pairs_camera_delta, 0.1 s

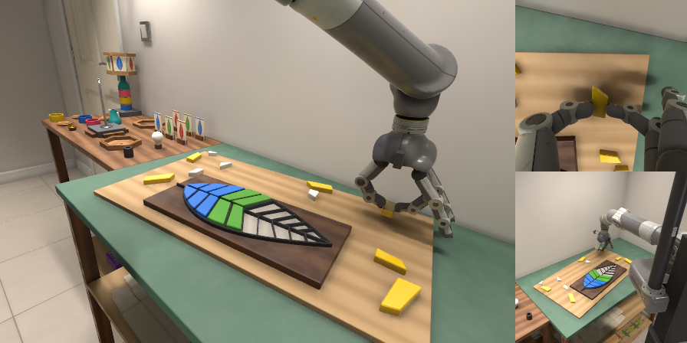R 295 80 598, 2 90 43, 83 23 -52, 18, tips 0 -24 159, 30 108 170, 0 18 160, -30 106 171. Base. Camera 339, 6 -92 -39

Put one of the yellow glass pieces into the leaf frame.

position x=-12 y=-17 z=-12 rotation rx=-0.2 ry=-2.0 rz=-0.5 grip=-15 thumb thumb_x=+0 thumb_y=+13 thumb_z=-7 index index_x=+0 index_y=-4 index_z=+2 middle middle_x=+0 middle_y=-19 middle_z=-10 ring ring_x=+0 ring_y=-8 ring_z=+5 | base forward=+0 left=+0 turn_left=+0.0
